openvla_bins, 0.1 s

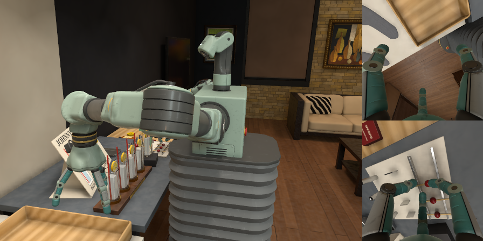R -118 119 1865, -14 87 47, 47 47 -74, 28, tips 0 -22 146, 19 11 147, -19 11 147. L -243 202 759, -1 96 26, 22 -25 94, 142, tips 0 82 147, 71 -41 147, -71 -41 147. Base. Camera 670, 1 -97 -26

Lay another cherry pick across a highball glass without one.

128 134 129 128 128 128 51 128 128 128 128 128 128 128 128 128 128 128 128 128 128 128 255 128 128 128 128 128 128 128 128 128 128 128 128
